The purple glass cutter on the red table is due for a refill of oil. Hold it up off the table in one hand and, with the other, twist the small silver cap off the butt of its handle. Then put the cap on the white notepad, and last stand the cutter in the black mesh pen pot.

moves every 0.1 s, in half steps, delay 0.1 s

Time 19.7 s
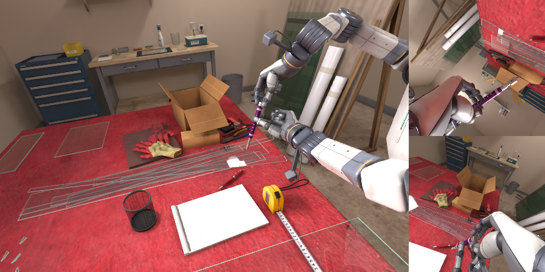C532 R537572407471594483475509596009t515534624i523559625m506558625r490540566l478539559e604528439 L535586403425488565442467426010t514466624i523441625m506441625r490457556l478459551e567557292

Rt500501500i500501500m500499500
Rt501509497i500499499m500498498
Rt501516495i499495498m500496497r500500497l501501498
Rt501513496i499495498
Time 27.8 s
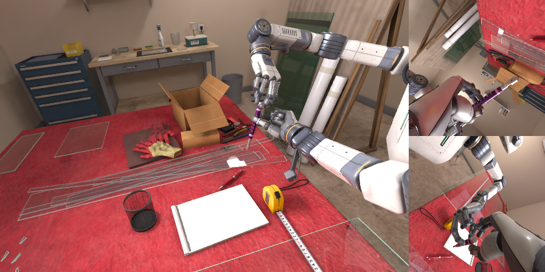C532 R536572407470594484531494405022t515528624i524565625m506565625r490540565l478539560e602544449 L535586403425488565442468426010t515466624i524441625m507441625r489458556l478458551e567558292

R500500500493524496500
R501500502484550490500
R501500502477574486500
R501500502473584487500
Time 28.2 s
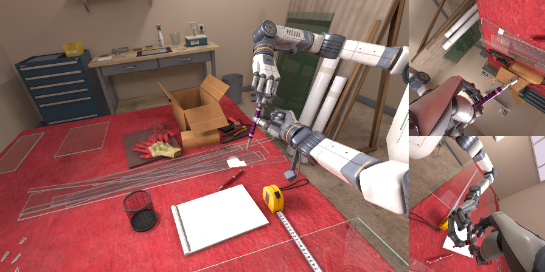C532 R536572407471594484507486401022t515528624i524565625m506565625r490540566l478539560e606546457 L535586403425488564442468426010t515466624i524441625m507441625r489458556l478458551e567558292

R502500499473586487500
R503500497475578487500e551460537
R503500497478566488500
R501500498480560489500e533432499
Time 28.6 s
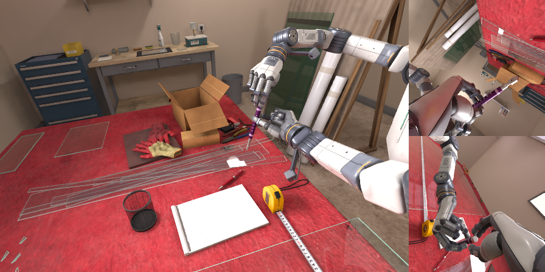C532 R537573407471594485447471420022t515528624i524565625m506565625r490540566l478539560e618542470 L535586403425488564442468426010t515466624i524441625m507441625r489458556l478458551e567558292

R500500500481556491500
R500498500483550493500e522420470
R501500498483546493500
R502500499485546492500e509448466
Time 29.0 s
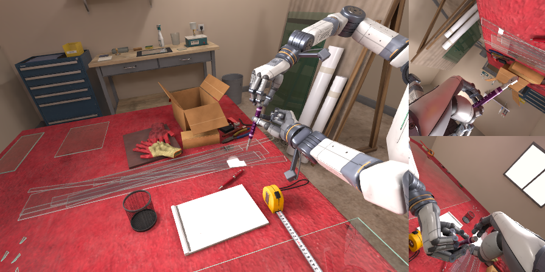C532 R537573407470594485418467453022t515528624i524565625m506565625r490540566l478539560e624526467 L535586403425488564442468426010t515466624i524441625m507441625r489458556l478458551e567558292

R502500499484546490500e497486484
R499500498480560489500e480516497
R498500499475578487500
R498496499473590485500
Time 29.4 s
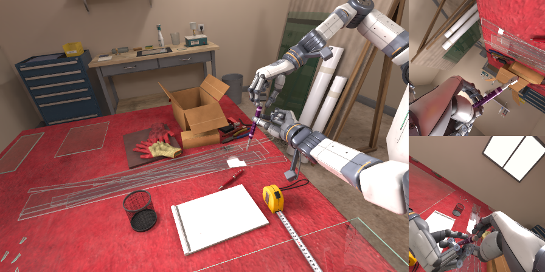C532 R537573407471594484405470491022t515528624i524565625m506565625r490540566l478539560e623521463 L535586403425488564442468426010t515466624i524441625m507441625r489458556l478458551e567558292

R499496498471594486500
R499498498471598486500
R500500500470598484500
R499500498470598484500e452514431
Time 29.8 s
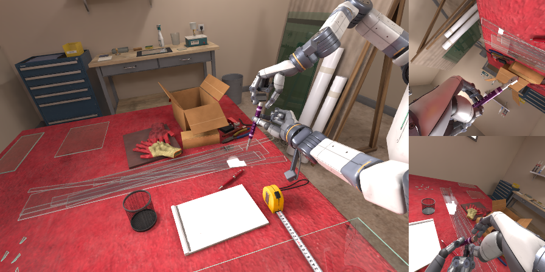C532 R537572407470594484421485560022t515528624i524565625m506565625r490540566l478539560e615519451 L535586403425488564442468425010t515466624i524441625m507441625r489458556l478458551e567558292

R499500498470596484500e442548444
R502502499478570488500e454552464
R502504501489532493500
hold
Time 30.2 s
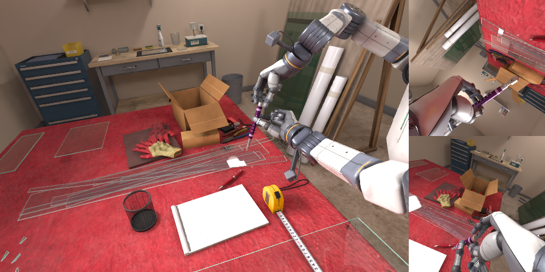C532 R537572406470594484474509596022t515528624i524565625m506565625r490540566l478539560e605526439 L534586403425488564442468425010t515466624i524441625m507441625r489458556l478458551e567558292

hold
hold
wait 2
R499498502
hold
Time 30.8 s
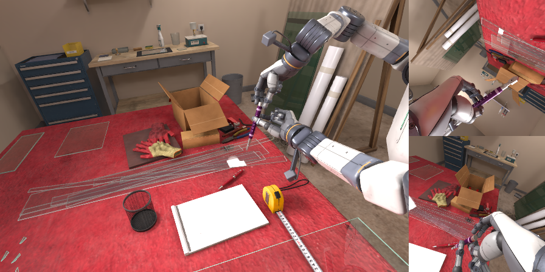C532 R537573406471594484478510597022t515528624i524565625m506565625r490540566l478539560e604527438 L535586403425488564442468426010t515466624i524441625m507441625r489458556l478458551e567558292

hold
Rt500501500i500499500m501499500
R498500501t500505500i500495500m501495500
R497500503i500495500
Rt500505500i500495500m500495500
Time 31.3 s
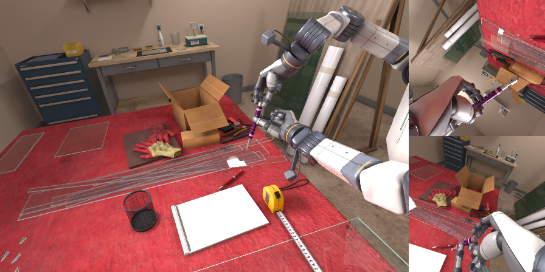C532 R537572407471594484478510597016t515531624i524563626m507562625r490540566l478539560e604527438 L535586403425488564442468426010t515466624i524441625m507441625r489458556l478458551e567558292

Rt500504500i500494500m500495500
Rt500504500i500494500m500495500 Lm499508496r500499500
R500500500502494501500t500499500i500494500m500497500
R500500500512460507500t500503499i500498499m499498499e509506537
